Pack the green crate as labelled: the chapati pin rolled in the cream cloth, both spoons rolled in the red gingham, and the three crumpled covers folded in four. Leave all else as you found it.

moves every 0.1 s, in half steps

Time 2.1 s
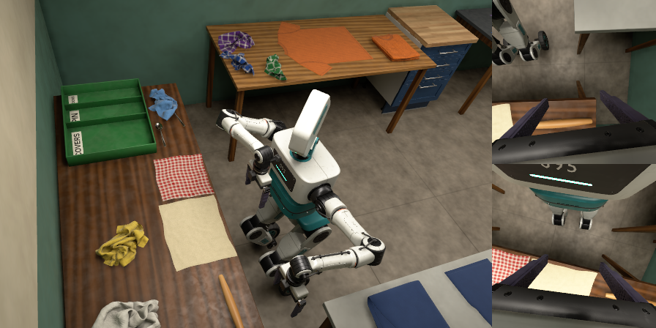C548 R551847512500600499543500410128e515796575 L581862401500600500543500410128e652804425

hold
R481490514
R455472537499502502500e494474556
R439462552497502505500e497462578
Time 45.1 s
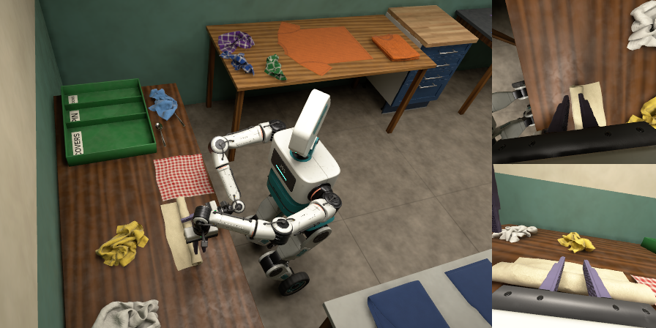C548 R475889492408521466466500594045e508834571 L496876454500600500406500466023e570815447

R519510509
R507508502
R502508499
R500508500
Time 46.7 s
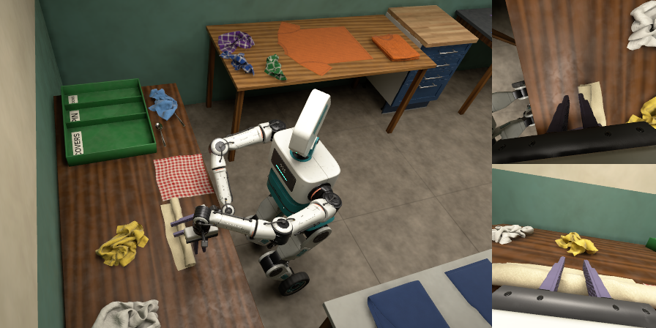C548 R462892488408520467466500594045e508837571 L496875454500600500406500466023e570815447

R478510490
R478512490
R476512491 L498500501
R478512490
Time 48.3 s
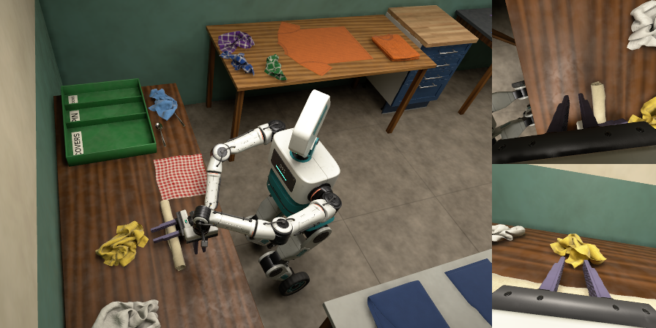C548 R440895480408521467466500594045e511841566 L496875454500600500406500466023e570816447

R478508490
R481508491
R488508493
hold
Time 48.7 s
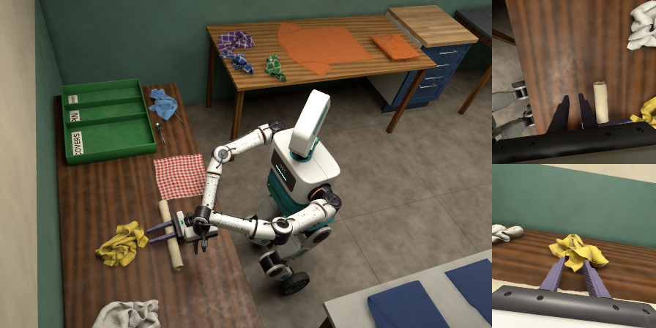C548 R437895478408521467466500594045e512843564 L496875454500600500406500466023e570816447

hold
hold
R502498499 L504500499
R502490499 L507498496
R498484499 L509496495
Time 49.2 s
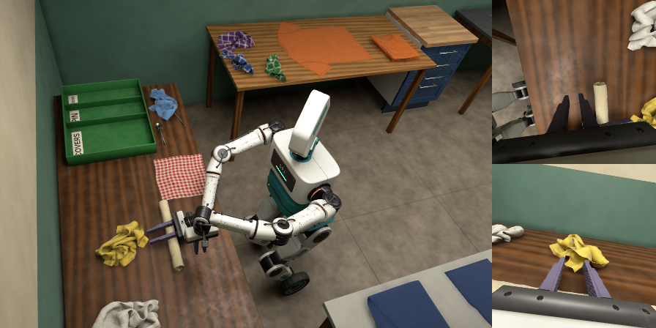C548 R437894478408522466466500594045e511842565 L496875454500600500406500466023e571815446

R498480501 L511496496
R498480501e498482501 L510496497
R503478503500500500508e496476501 L513494496500498500509
R524462516 L539488490500484500500
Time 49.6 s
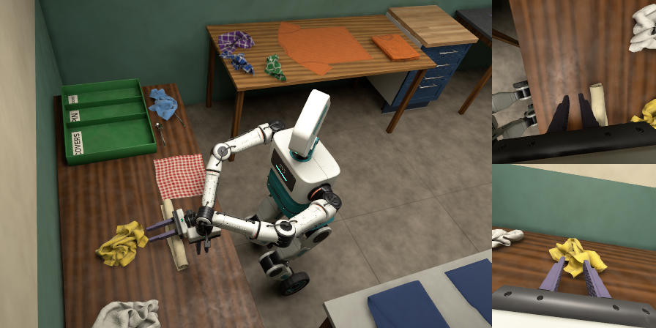C548 R437890478408521466466500594045e511838565 L499874453500600500406500466023e573814444

R545448532500500500515 L564480483500472500517
R555438537 L576474481500466500500e568480448
R553442538499502498506 L572478482502468499500e566484455
R540466528495508489500 L553486488502476499500e548488471
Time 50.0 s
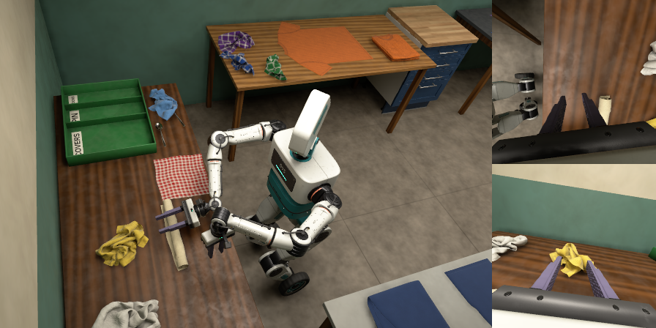C548 R448877486408521466466501594061e506827574 L514870449499600500417499445040e587811432

R529490514491516478500 L532492496499486498500e527494485
R524504509490518474500 L523496499499490498500
R526504509490518474500 L522496497502490499504
R528504508489518472500 L523496499502490499500
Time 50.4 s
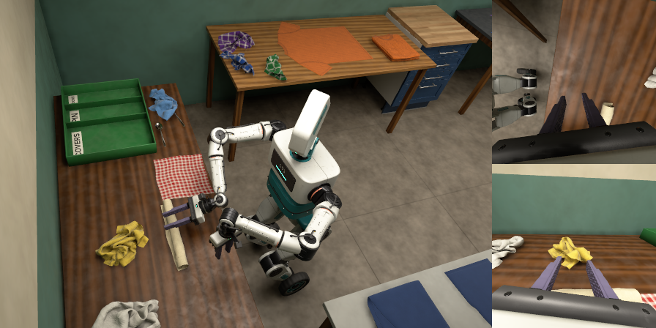C548 R454877489410536476479513597061e506825575 L520868448499600500423499437040e593810429

R528502508489516472504 L523496499499490498505
R526502509489516472500 L523496499499490498500
R526502509489518472505 L522496497500492500506
R528504508490518474500 L522496497500492500500
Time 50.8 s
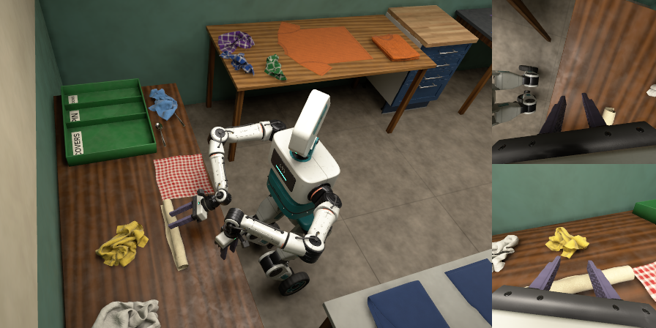C548 R460877491417553483496524597066e506824575 L525867448500600500428500431040e597810427

R528504508488518474500 L522496497500490500507
R528504508487518472500 L523496499500490500500
R527502506489518472500 L523496499502490499500
R529502506490516474503 L522496497502490499500
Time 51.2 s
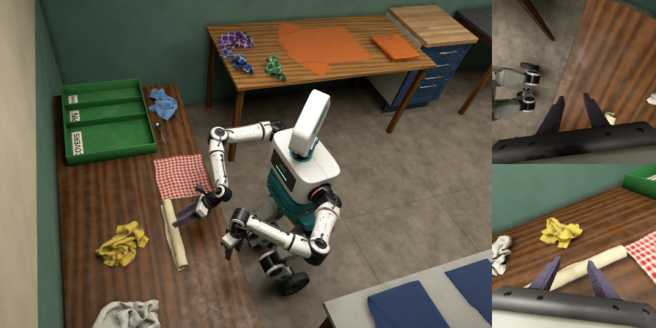C548 R467878493428569488515532594066e506825575 L530866448499600500433500426047e602810425

R529502506490516474500 L522496497499490498503
R530502508489518472500 L523496499499490498500
R530502508489518472500 L523496499500490500500
R529502506490516474500 L522496497500490500500
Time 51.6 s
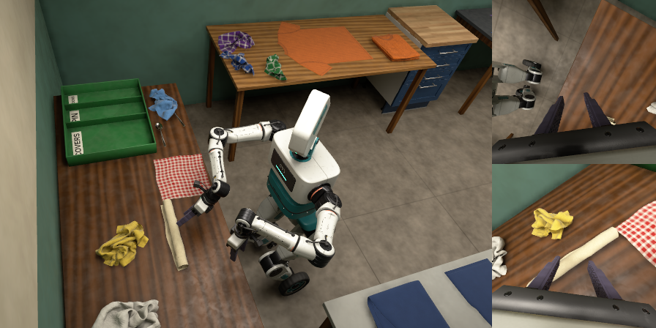C548 R473878494443581491534534588069e506825575 L535865447500600500439500421050e606810423

R529500506490516474503e498496507 L522496497500490500500
R530500508489518472500 L523496499500492500500e522494495
R529498506489518472500 L523496499502492499504
R531500505489518472500 L522496497502490499500
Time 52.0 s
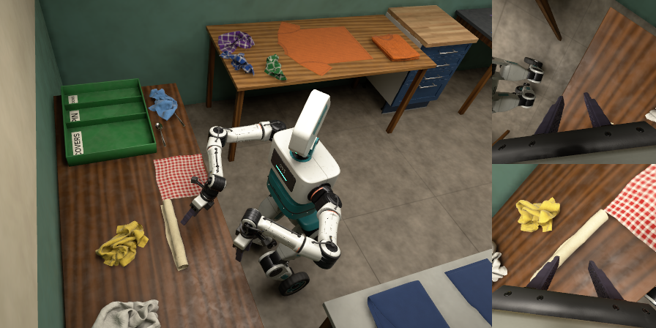C548 R480878495460591490552532579072e505826577 L541864447499600500445500416050e611810422

R530500503489516472503 L522496497499490498505
R530500503490516474500 L523496499499490498500
R531498505490518474500 L521496500500490500500
R530498503489518472500 L522496497500490500500
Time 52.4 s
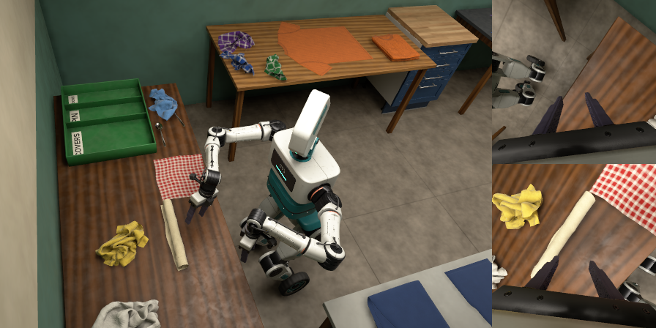C548 R487878496478597486568525568075e504828579 L545864446500600500452500412055e615810421

R530498503487516472500 L522494497500490500500
R530498503488516474500 L523496499500490500500
R532496503490518474503 L523496499500490500504
R532496503489518472500 L522496497500490500500
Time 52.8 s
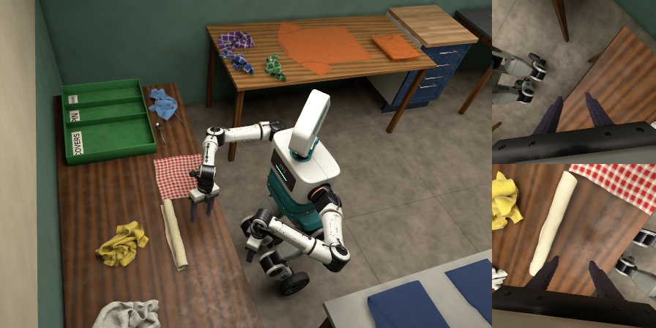C548 R494877497496598479581516556075e503832583 L551863446499600500459500409055e620811420

R530496503489516472505 L522496497500492500505
R530496501489516472500 L523496499499492498500
R528496502490516474500 L520496498501490498500
R517498501495510485500 L512498498
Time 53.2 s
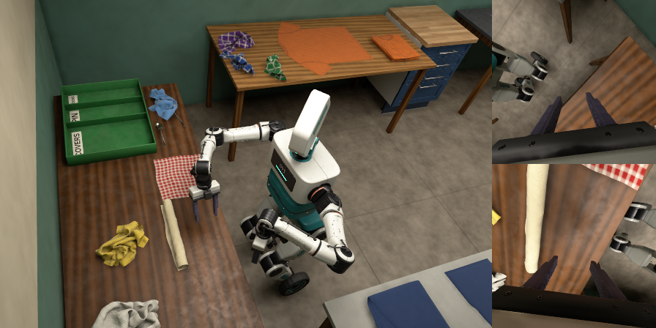C548 R501876498513595470589502545080e502837588 L555862446500600500466500406060e624811419

R504500501498502494500 L504500501500498500500
hold
L500500500
hold
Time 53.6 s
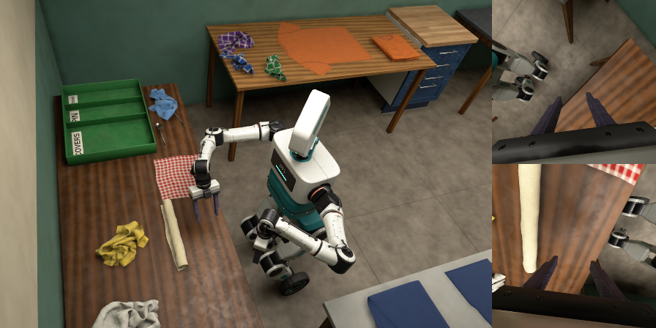C548 R501876498515594469590500544080e502838588 L556862446500600500466500406060e624812419

hold
B504500499
B515500495
B529500489
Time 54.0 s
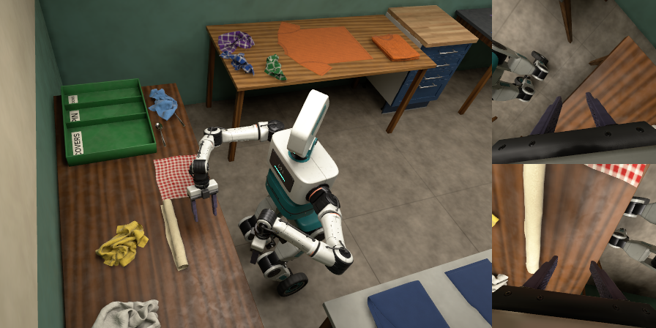C548 R497876497514594469590500543080e500838588 L551861445499600500465500406060e621812418

B543499485
B552499482
B556499480
R500500500 B554499480
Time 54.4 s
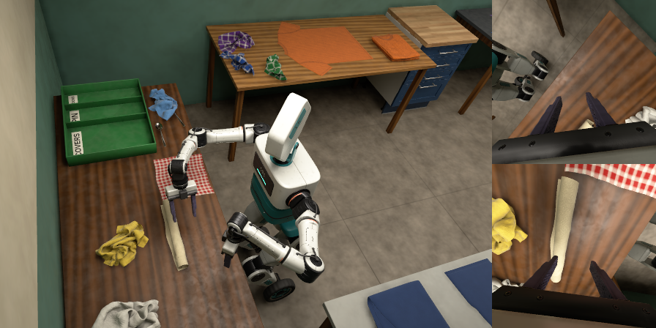C548 R472876495513594468593500538080e482838585 L523862439500600500460500408060e594812409

B548499483
B538500487
B524500491
B509500496
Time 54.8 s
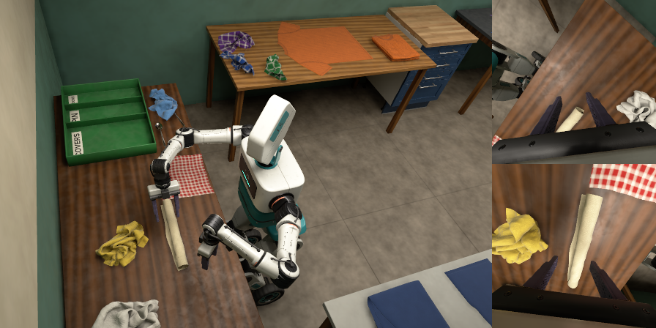C548 R456876494512594468594499534080e468838584 L505862436500600500457500410060e571812403

hold
hold
hold
hold
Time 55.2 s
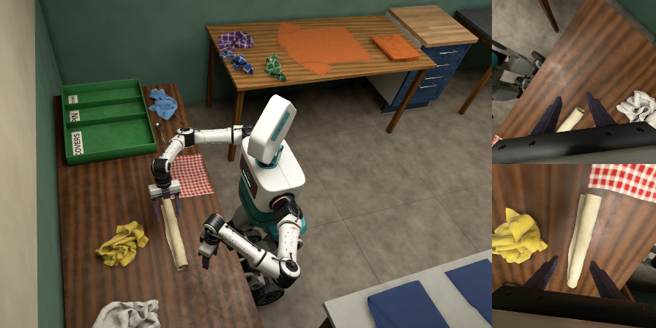C548 R457876494512594468594500534080e468837584 L506862437500600500457500410060e571812403

hold
hold
R513524496500502500496
R525550492500502500492
R528558489500502500500
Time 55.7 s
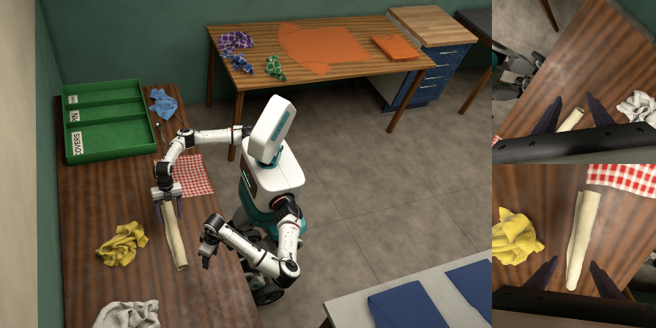C548 R460881493511594468594500533079e468841585 L506862437500600500457500410060e571812403

R526554490
R520548490
R509540489
R505534488
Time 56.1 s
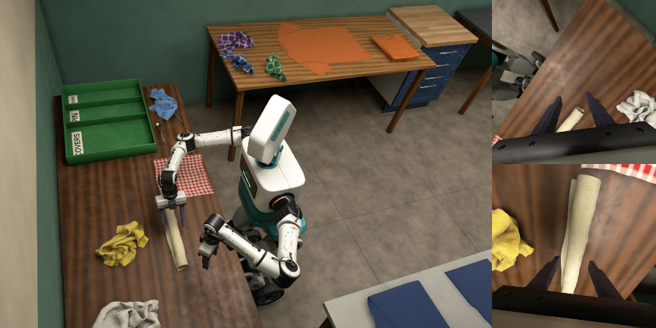C548 R464892491511594468594500533072e469847584 L506862436500600500457500410060e571812403

R505534488
R505534488
R503534489
R502520493
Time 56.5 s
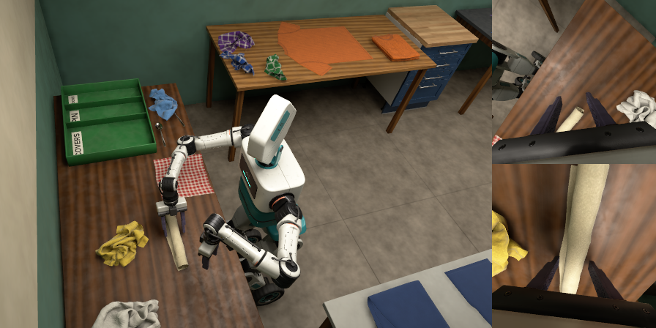C548 R465900488511594468594500533072e470850582 L506862436500600500457500410060e571812403

hold
hold
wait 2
R500500500500500500478
hold
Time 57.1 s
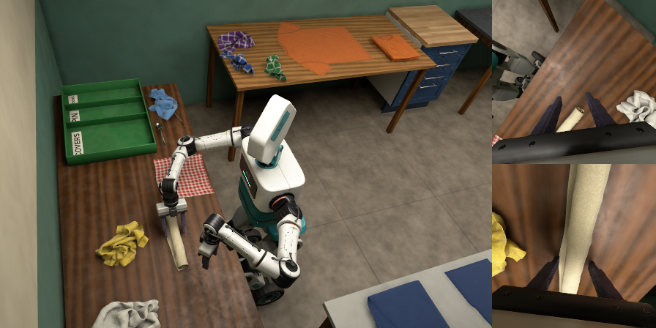C548 R465900488511594468594500533070e470851582 L506862436500600500457500410060e571812403

hold
hold
hold
hold
R500500500500500500492
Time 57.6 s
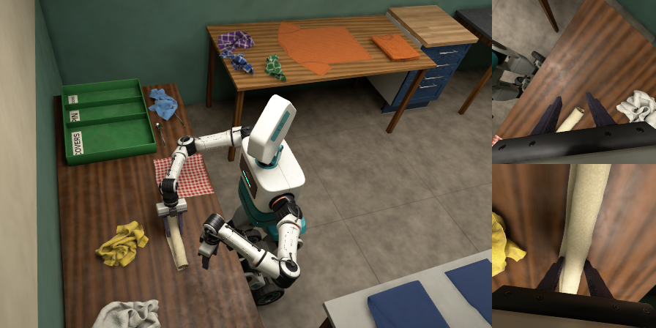C548 R465900488511594468594500533042e470851582 L506862436500600500457500410060e571812403

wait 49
R500500500500500500491
hold
hold
hold
hold
hold
hold
hold
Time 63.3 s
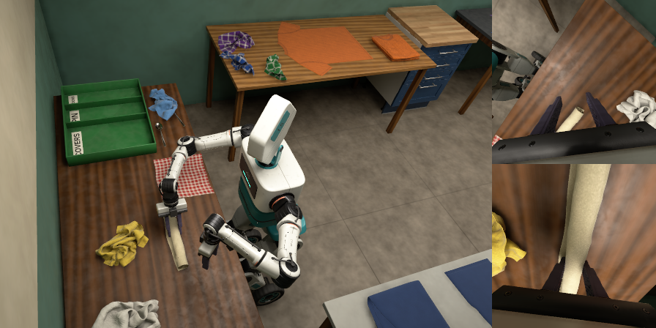C548 R465900488511594468594500533039e470851582 L506862436500600500457500410060e571812403

R500500500500500500490
R500500500500500500490
R500500500500500500490
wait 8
R500484500
R500468500
R499460498
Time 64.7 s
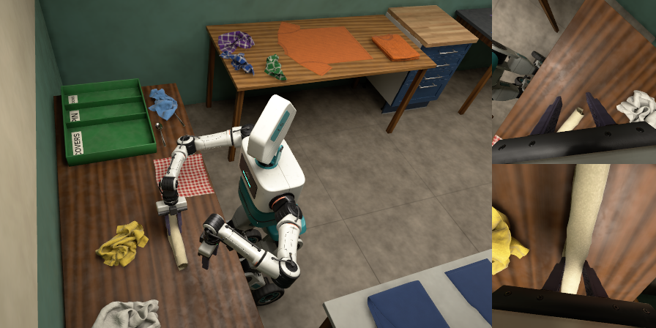C548 R465896488511594468594500533039e470849582 L506862436500600500457500410060e571812403

R499458498
R500460500e496476499
R499460502e496476499
R498456507e496478501
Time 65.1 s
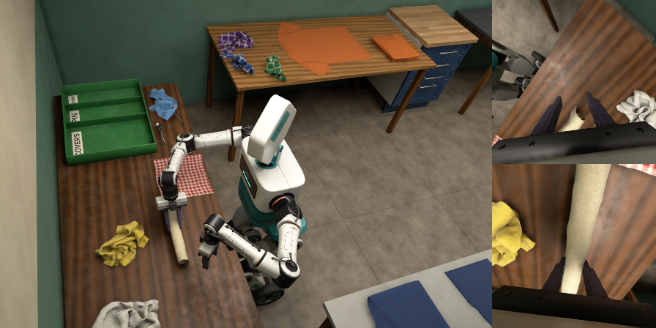C548 R465887488511594468594500533039e469845581 L506862436500600500457500410060e571812403

R495450510e496474507
R493446512
R494446514
R494448514
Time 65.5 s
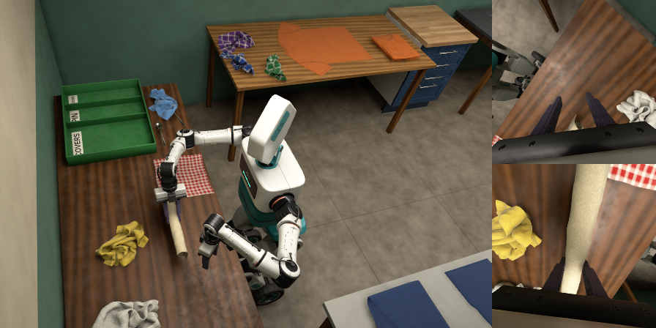C548 R464876491511594468594500533039e468839582 L506862436500600500457500410060e571812403

R492452515500504500500
R487468521500514500500
R483486528500524500500
R483494532500530500500
